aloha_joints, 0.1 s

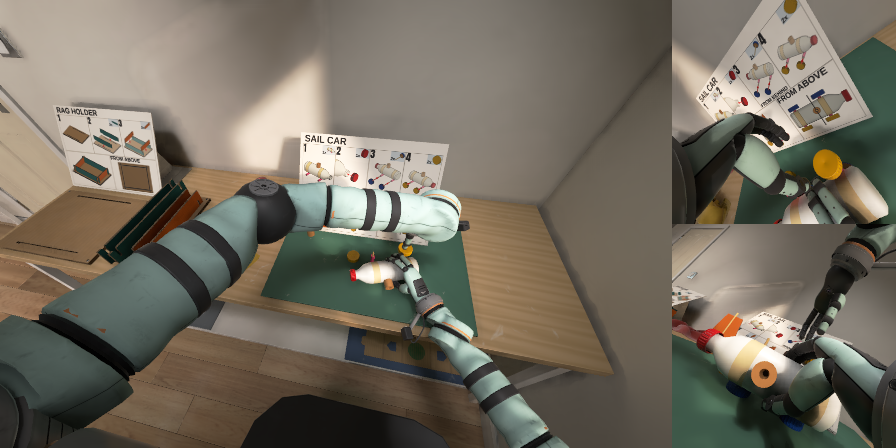R joints 14 18 -32 83 -4 13 31, 505 -49 51, 57 60 -56, 60 17 78, 46, tips 11 11 104, 20 70 106, 4 70 105. L joints 87 10 -83 66 80 -107 140, 552 -52 148, 1 2 -100, -89 -46 -2, 55, tips 12 -5 104, 20 -72 105, 6 -73 105. Torso joints 266. Base. Head 11 42. Camera 127 14 642, 65 15 -74, 20 -98 -2
[1.519, 0.167, -1.446, 1.158, 1.395, -1.859, 2.446, 0.68, 0.012, -0.005, 0.104, 0.020, -0.072, 0.105, 0.006, -0.073, 0.105, 0.238, 0.321, -0.554, 1.453, -0.061, 0.233, 0.544, 0.57, 0.011, 0.011, 0.104, 0.020, 0.070, 0.106, 0.004, 0.070, 0.105, 0.266, 0.000, 0.000, 0.000, 0.198, 0.739]

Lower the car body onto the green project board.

[1.481, 0.373, -1.433, 1.400, 1.320, -1.759, 2.290, 0.67, 0.012, -0.005, 0.104, 0.020, -0.073, 0.105, 0.006, -0.073, 0.105, 0.238, 0.321, -0.554, 1.452, -0.061, 0.234, 0.544, 0.39, 0.015, 0.048, 0.092, 0.018, 0.050, 0.102, 0.004, 0.051, 0.100, 0.266, 0.000, 0.000, 0.000, 0.198, 0.739]
